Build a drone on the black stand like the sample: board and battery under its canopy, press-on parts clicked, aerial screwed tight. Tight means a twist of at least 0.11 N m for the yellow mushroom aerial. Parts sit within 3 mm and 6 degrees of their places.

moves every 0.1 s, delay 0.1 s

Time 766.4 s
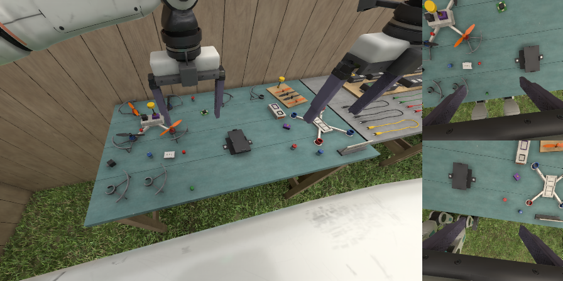C553 R578566319500600500597500522128e630513266 L488575325500600500597500523128e423517288

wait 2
R498501499500500501500
R494503498499501503500
R491504498498501505500e501501499
R488505497498502507500e501501498
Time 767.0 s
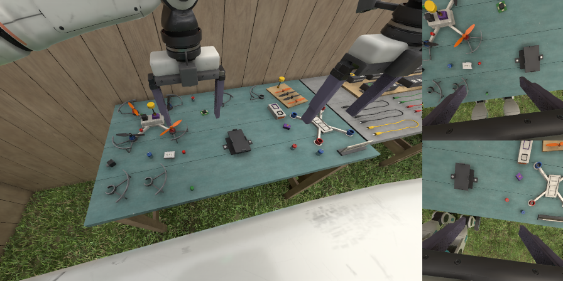C553 R577567319497600499598503522128e630514266 L488575325500600500597500523128e423517288

R484506496498502509500e502504497
R480507494497503511500e502505497
R476507493496504513500e502505497
R472506493495505515500e503507497
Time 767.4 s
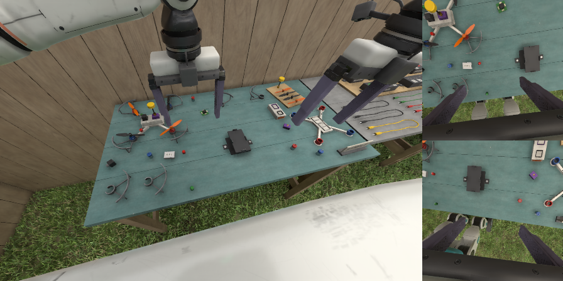C553 R569570317482598495597518517128e631515265 L488575325500600500597500523128e423517288

R468505493495506517500e503509497
R465502494494507518500e504509496
R463499494493508520500e503510497
R461495496492510522500e503511497
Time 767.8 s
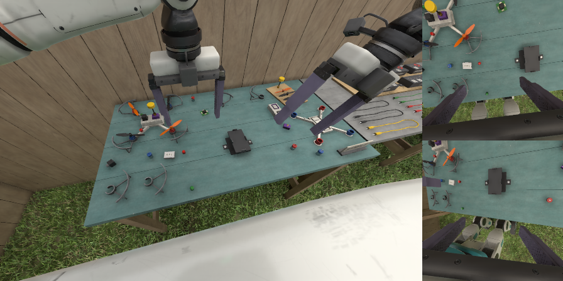C553 R555571314457590490590544505128e632518264 L488575325500600500597500523128e423517288

R460491498491512523500e503512497
R460488501489514523500e503513498
R461484505487515524500e504516498
R464481510486517525500e503515498
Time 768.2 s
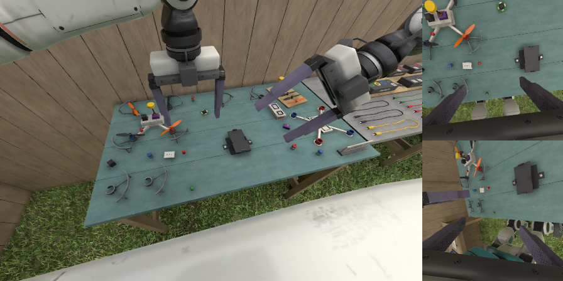C553 R537567313427568489568570481128e634522262 L488575325500600500597500523128e423517288

R467479515485519525500e502513498
R471479521483520524500e501514501
R477482527480522523500e501515502
R483485533477524522500e501514502
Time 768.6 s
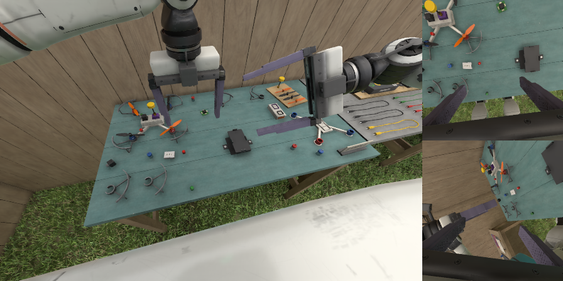C553 R523558321406535501529580447128e635529262 L488575325500600500597500523128e423517288

R490486540473527522500e501511503
R500488547468530521500e500506502
R512490552465531520500e500500499
R523494552464531519500e501496497
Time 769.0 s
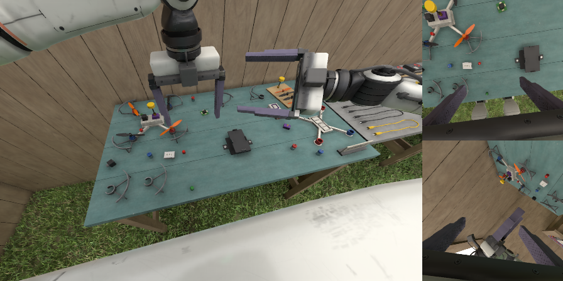C553 R521552339406511533477549416128e635534263 L488575325500600500597500523128e423517288

R532501549463531519500e502493494
R539509543462531519500e503494492
R543519534460531519500
R544528525458532520500
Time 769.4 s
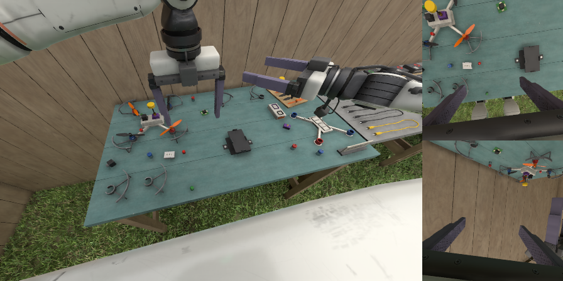C553 R536555359426515566432487428128e635531260 L488575325500600500597500523128e423516288

R543537516455533522500
R537540507454533526500e501504499
R526537498457532527500e501510504
R515530493462530526500e499510508
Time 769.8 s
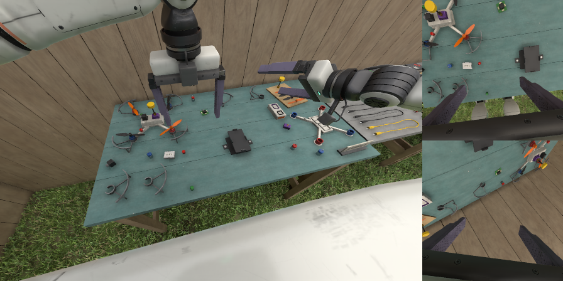C553 R553570365452543576429430495128e636530258 L488575325500600500597500523128e423516288

R508525490466528523500e498508511
R505523487468528521500e497508513
R503519483470527518500
R502517479471526516500
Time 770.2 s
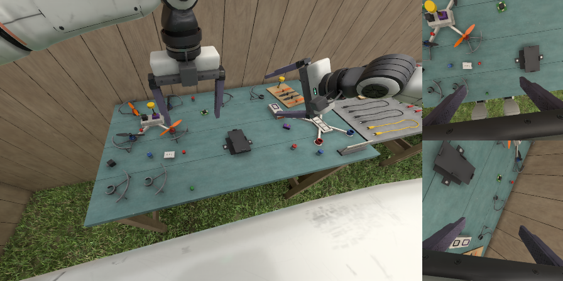C553 R556581359464566566467425558128e635535262 L488575325500600500597500523128e423517288

R501515476472526513500
R501513474474525510500e495502514 Le500500499
R501511473476524508500e497499512
R503507472477524506500e496498513
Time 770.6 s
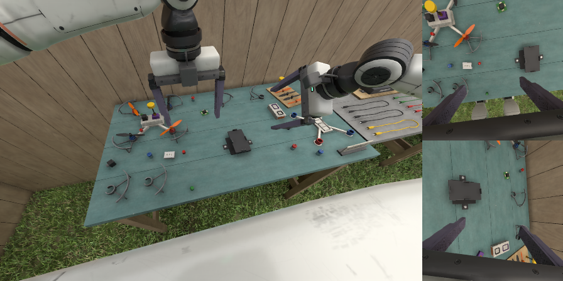C553 R557588349472583548507452587128e633537267 L488575325500600500597500523128e423517288

R503506471478523503500e495498512 Le501499500
R504503472480521501500e495498512
R505500474483520500500e496497510
R506499475485518498500e496495509 Le501499500
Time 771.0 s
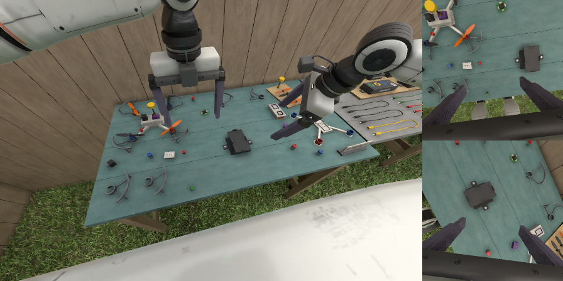C553 R558590336481594528540482590128e631536272 L488575325500600500597500523128e423517288

R507497476486517497500
R508496479488515497500
R507496481490514496500
R506496482491512495500
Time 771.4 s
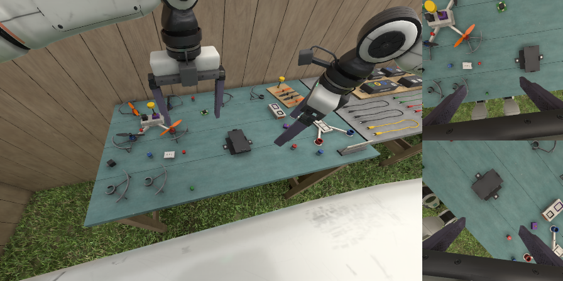C553 R561588326490599513562496579128e630534275 L488575325500600500597500523128e423516287

R506495485492510496500e496494505
R506495488494509496500e499494503
R506496489495507496500e498495503
R504497491496505497500
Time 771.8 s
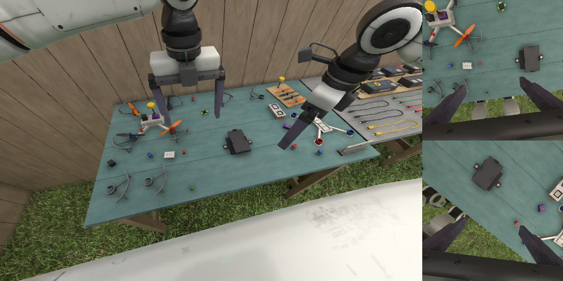C553 R564586320497600503573500568128e629532278 L488575325500600500597500523128e423516288

R503497495497504498500
R502499497
hold
hold
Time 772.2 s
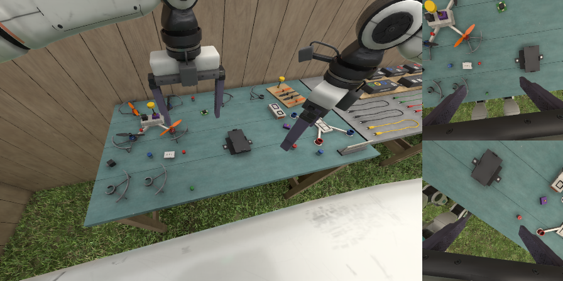C553 R565585318500600500576500565128e628531279 L488575325500600500597500523128e423516287

R500500500
hold
L499500500500500500460
L490501497500504500460
L479503493500510500460
L464505489500516500500
L452506485500521500500
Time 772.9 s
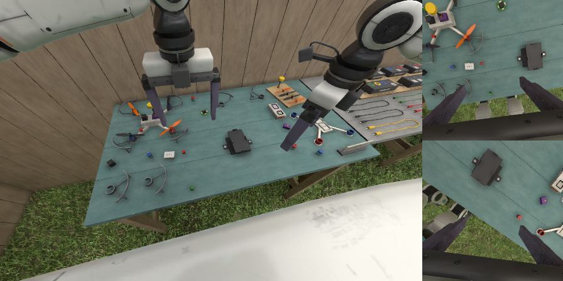C553 R565585318500600500576500565128e628531279 L483575324500600500599500515128e418517286

L445506482499524500460
L442507481499525501471
L442507482499526501500
L442507482499526500500e456510463
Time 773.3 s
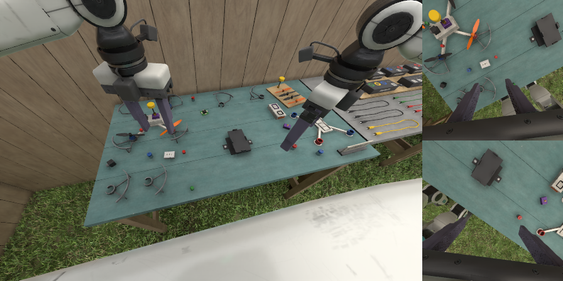C553 R565585318500600500576500565128e628531279 L460578317500600501598500481060e397522276

L441507481500526500500e460507459
L441508481500527501500
L441508481499527501500
L441507481499526501500
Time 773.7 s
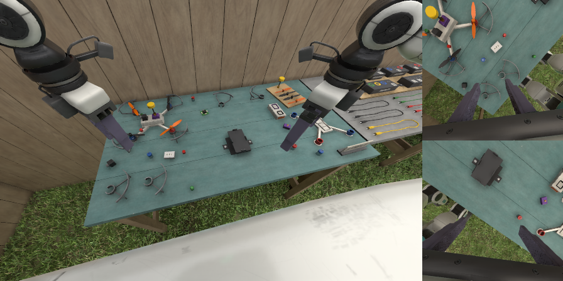C553 R565585318500600500576500565128e628531279 L435581309501600501583500444060e379526259

L441507481500527501500
L442508482500527501500
L450510484500525501500
L460513488500522501500e492504469
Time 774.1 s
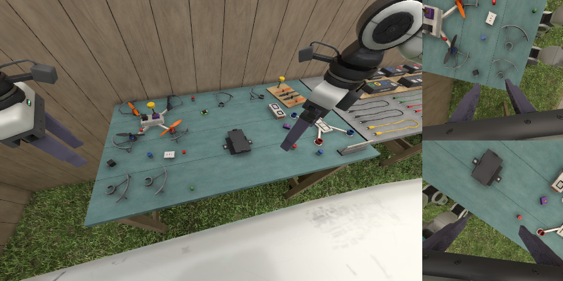C553 R565585318500600500576500565128e628531279 L409585301501600501554500416060e368531238

L474516493500515501500e496502481
R500500500500500500460 L486517496499508501500
R492499496500498500460 L494512498
R480499491501495500460 L499504500500501500500
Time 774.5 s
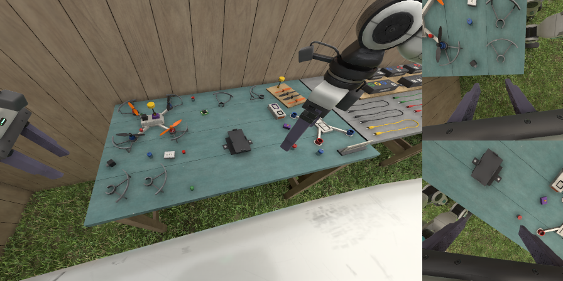C553 R565585318500600500576500565128e628531279 L396591297500600500533500405060e366533228

R467498485501491500500
R457498481501487501460
R450497478501485502460
R447497475500485502460e466488537 L500500500
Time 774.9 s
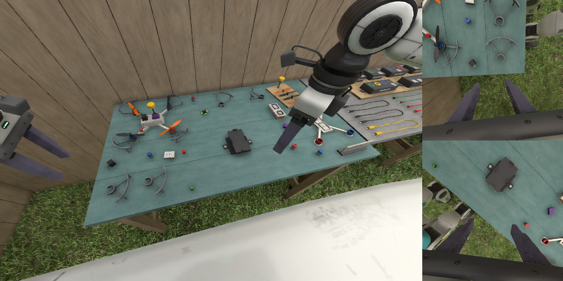C553 R552584312500600502567499574088e623529287 L396592296500600500532500405060e366534228

R445497475500484502460e458487539
R445497475500484502460e452486537
R444497475500484502465
R444497475501484503500
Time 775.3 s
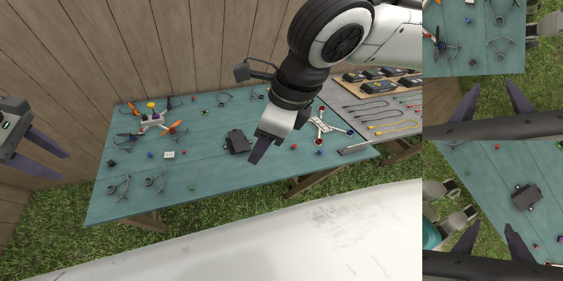C553 R528583301497600502547500588049e604524304 L396593296500600500532500405060e366534228

R445496475500484503500
R445496475500484503500
R444497475500485502500
R444497475500485502500e437490506
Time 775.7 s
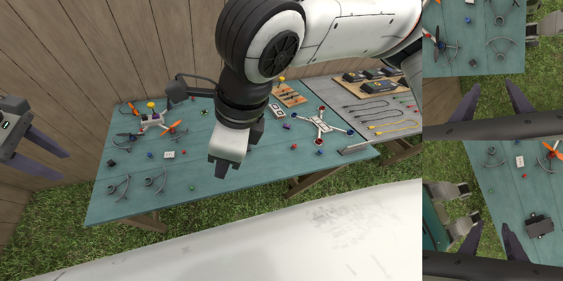C553 R504581290494600502524500597034e578519316 L396592296500600500532500405060e366534228

R444497475500484503500
R445497475500484503500
R445497475500484503500
R445497476500484503500
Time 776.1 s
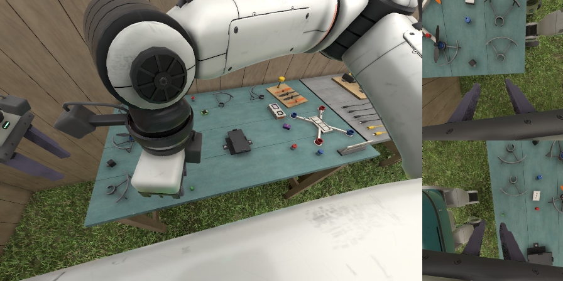C553 R480580278492600500501500600034e550517317 L396593296500600500532500405060e366534228

R450500478500485503500
R458505482500486503500
R471511489500489502500
R485514495500494502500
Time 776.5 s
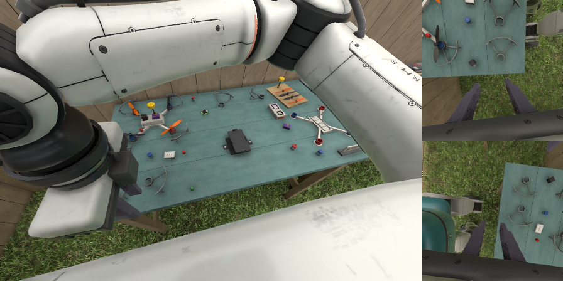C553 R458581268490599498478500597034e528518311 L396593296500600500532500405060e366534228

R494511499
hold
hold
hold
